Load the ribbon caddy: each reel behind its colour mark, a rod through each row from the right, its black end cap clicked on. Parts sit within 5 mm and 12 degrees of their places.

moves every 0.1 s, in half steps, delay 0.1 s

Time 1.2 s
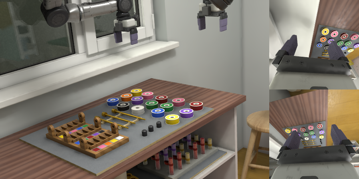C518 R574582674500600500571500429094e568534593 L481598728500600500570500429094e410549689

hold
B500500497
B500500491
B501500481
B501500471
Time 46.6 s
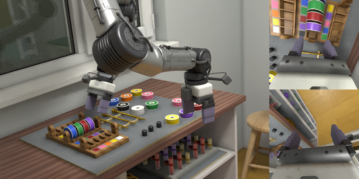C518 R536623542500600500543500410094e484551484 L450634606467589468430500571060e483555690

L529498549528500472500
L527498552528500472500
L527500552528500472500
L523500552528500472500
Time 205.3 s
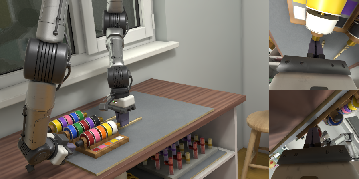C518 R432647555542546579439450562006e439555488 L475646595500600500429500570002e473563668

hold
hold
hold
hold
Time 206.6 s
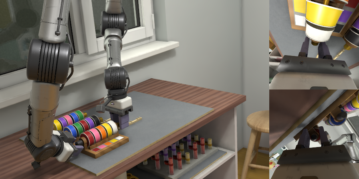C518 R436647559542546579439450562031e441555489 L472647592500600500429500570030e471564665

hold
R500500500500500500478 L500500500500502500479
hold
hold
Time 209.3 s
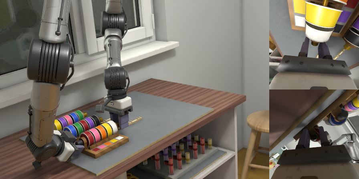C518 R437647559542546579439450562031e441555488 L472646592500600500430500571030e471564665

R472494476 L502466510501498498500
R467494485500498500500 L494466515
R460496504499498502500 L480472526500500500500
R454498524496498503500 L465480538
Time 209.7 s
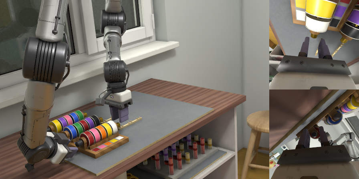C518 R432646555542546579439450561031e439554487 L473641594500600500429500571030e470562670

R450498544495498504500 L452490550
R449498552495496504500 L447498551
R454500555 L450504549
R466502550496498503500 L457510541
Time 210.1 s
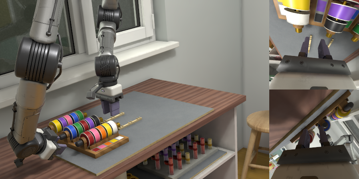C518 R420646562538549578439450561031e433555492 L463637603500600500429500571030e466559678

R486502545 L468520527
R504504536499498502500 L482530509
R518506527 L491534500
R519504521 L496530498
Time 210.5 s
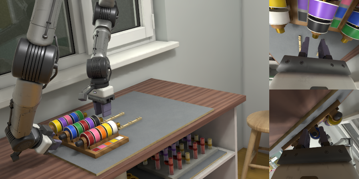C518 R416646572537551578439450561031e430557498 L456641609500600500429500571030e463557681

R514502516 L499522497
R509502509 L499514497
R504500505 L499508497
hold
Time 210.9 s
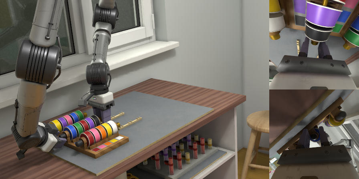C518 R419647575536551578439450561031e431558500 L455646609500600500429500571030e463558678

R500500500 L500500500
R500500500500500500478 L499498502500500500479
R500500500
L500500500
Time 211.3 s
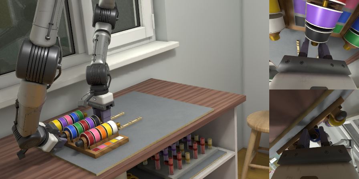C518 R420647576536551578439450561031e431558500 L455646609500600500429500571030e463558678

hold
hold
hold
hold
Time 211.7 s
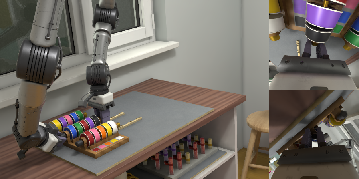C518 R420647575537551578439450561018e431558500 L455646609500600500429500571018e463558678

hold
hold
R496500498 L501500503
R495500497 L503500504
L504500505
R493500496
hold
hold
R500500500500500500500 L500500500
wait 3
R500500500500500500513 L500500500500500500512
hold
hold
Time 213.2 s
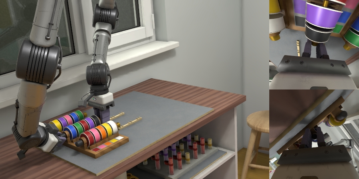C518 R420647575537551578439450561018e431558500 L455646609500600500430500571018e463558678

hold
hold
hold
R498500499 L499498502
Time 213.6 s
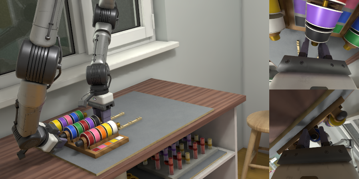C518 R420647575537551578439450561031e431558500 L455646609500600500430500571030e463558678

R489498490 L504488505
R479496480 L507478508
R472496475 L504468509
R470496480 L496464512
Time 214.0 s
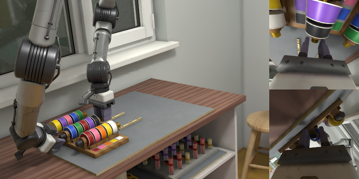C518 R418647574537551578439450561031e430557499 L456645609500600500430500571030e463557680

R464496500499498502500 L481470524
R455496522496498503500 L467478535
R450496542495498504500 L456488547
R447498551495496504500 L447496551
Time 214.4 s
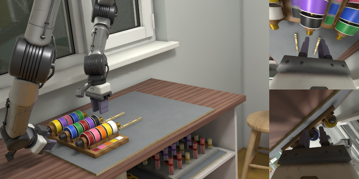C518 R410646573536552578439450561031e427556501 L453638614500600500430500571030e461554686

R452500554496496503500 L448502550
R462500552498498504500 L453508543
R483502545498498504500 L467518530
R503504538 L480528512
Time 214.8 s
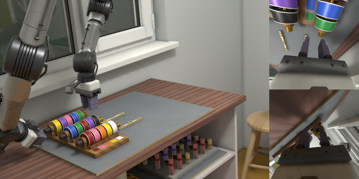C518 R400645582533554577439450561031e421557511 L443637623500600500430500571030e457549692

R515506528 L491534500
R516504522 L495532497
R516502517 L496524498
R512502513 L499516497
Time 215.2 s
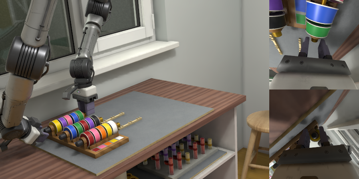C518 R401646590532555577439450561031e421558515 L438644626500600500430500571030e456550690

hold
hold
R500500500498500499478 L500500500500500500479
hold
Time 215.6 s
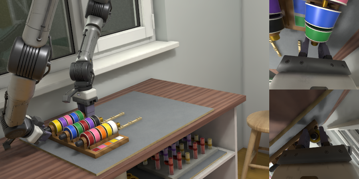C518 R403647592532555577439450561031e422558516 L438646626500600500429500571030e456551688

hold
hold
hold
hold
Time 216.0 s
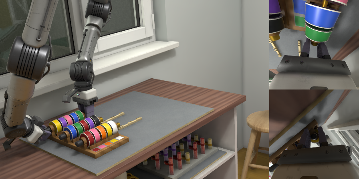C518 R403647592532556577439451562026e422558516 L438646626500600500429500571024e456551688

hold
R498500499 L502500501
R496500498
R495500497 L503500504
L504500505
R493500496
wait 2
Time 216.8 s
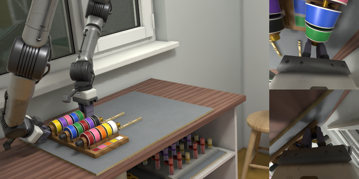C518 R403647592532556577439451562018e422558516 L438646625500600499430500571018e456551688

R500500500500500500500 L500500500500500500500
hold
hold
hold
R500500500500500500510 L499500502500500500510
R500500500500500500508
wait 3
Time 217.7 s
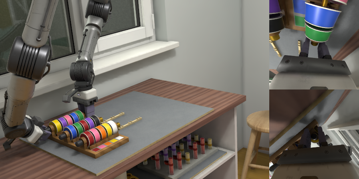C518 R403647592532556577439451562028e422558516 L438646626500600499430500571028e456551688

hold
R498500499 L500498500
R486496488 L506484505
R474488476502498501524 L514468512501498498522
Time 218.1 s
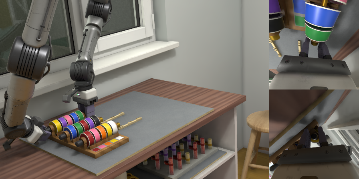C518 R403647592532556577439451562026e422558516 L439646626500600499430500571028e456551689

R466466469 L524448523
R472440472500500500500 L531430532
R477424479 L537424537
R487422486 L539428538
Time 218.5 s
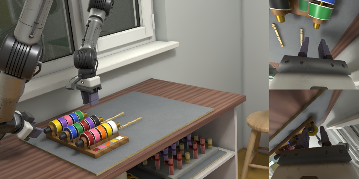C518 R396638586531556577439450561039e418555507 L444633631500600500429500571036e458546698

R494434490 L535442532
R495450493 L526454524
R496468495 L517470515
R496480498 L511482510
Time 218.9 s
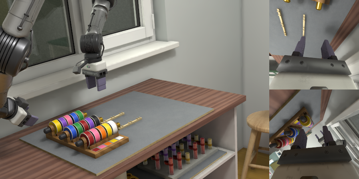C518 R394625584531556577439450561050e414548495 L450622637500600500429500571050e463538708

R500490500 L506492505
hold
hold
hold
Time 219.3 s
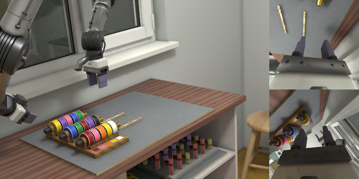C518 R394623584531556577439450561050e413547493 L451620638500600500429500571050e464537710

R500500500
hold
hold
hold
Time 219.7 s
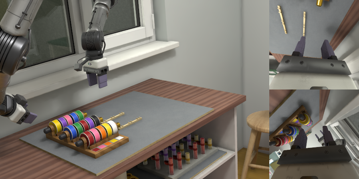C518 R394623584532555577439450561050e413547493 L451620638500600500429500571050e464537710

hold
hold
hold
hold
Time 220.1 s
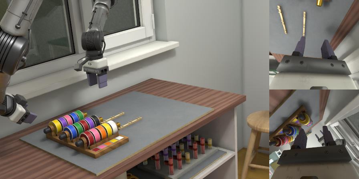C518 R394623584532555577439450561050e413547493 L451620638500600500429501571050e464537710

done
